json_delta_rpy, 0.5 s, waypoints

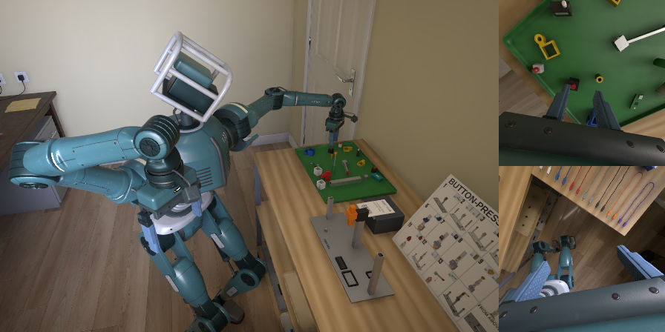R 328 -351 437, 0 0 -100, 0 -100 0, 110. L 246 735 81, 0 0 -100, -2 -100 0, 39. Base. Camera 748 -670 916, -49 67 -56, 82 57 -4

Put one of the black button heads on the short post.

{"right": {"position": {"x": -0.1, "y": -0.1, "z": 0.0}}, "left": {"position": {"x": -11.8, "y": 15.9, "z": -11.9}, "rotation": {"roll": 0.3, "pitch": -0.1, "yaw": -0.1}}}
